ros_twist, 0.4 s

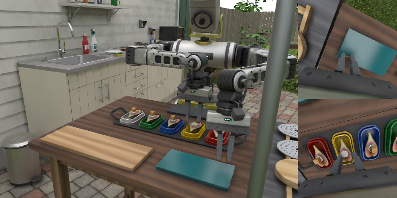R 426 58 62, 0 0 -100, -6 -100 0, 32. L 629 199 48, 21 3 -98, 12 -99 0, 14. Base. Camera 1248 250 407, -86 -39 -31, -41 91 0

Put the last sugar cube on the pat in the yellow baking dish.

right_twist: {linear: {x: -0.050, y: -0.224, z: 0.125}, angular: {x: 0.00, y: -0.01, z: 0.16}}
right_gripper: {position: 0.072}
left_twist: {linear: {x: -0.136, y: -0.091, z: 0.095}, angular: {x: 0.00, y: -0.01, z: -0.13}}
left_gripper: {position: 0.011}
cmd_vel: {linear: {x: 0.000, y: 0.000}, angular: {z: 0.000}}
